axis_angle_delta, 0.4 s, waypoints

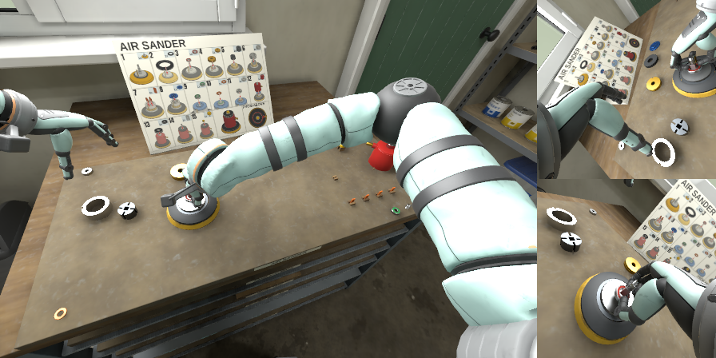R 535 -10 55, -1 16 -99, 99 12 1, 7, tips 13 25 88, 15 53 89, 5 37 62. L 597 149 166, 0 0 -100, -77 64 0, 81, tips 13 10 103, 18 -89 104, 3 -90 105. Base. Head -21 36. Camera 189 -32 479, 61 -29 -74, -35 -93 8

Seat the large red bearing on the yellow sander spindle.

right position: 0.0 0.0 -1.7; rotation: -0.02 0.02 -1.00 15.8; gripper: 0.0; thumb: 0.2 1.1 -0.3; index: 0.1 -0.8 -0.2; middle: 0.0 0.0 -0.4
left position: 0.2 0.1 0.0; rotation: -0.54 0.81 0.22 0.1
base: 0.0 0.0 0.0
